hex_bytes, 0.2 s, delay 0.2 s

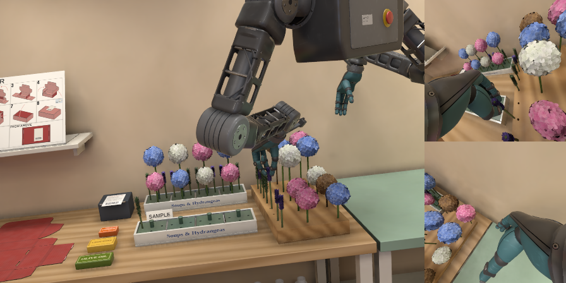R 487 277 1638, -19 83 -52, -20 48 85, 96, tips 15 -12 123, 21 106 124, 4 106 125, -13 107 122. L 142 420 1358, 1 100 0, 63 -1 -77, 7, tips 15 -32 124, 24 -55 126, 6 -55 125, -10 -41 62. Base. Camera 617, -2 21 98, 99 11 0

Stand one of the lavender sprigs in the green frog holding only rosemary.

8008008008008008000008008008008008008008008008008008008007EC7F07ED800800800FFF800800800800800800800800800800800800800800800
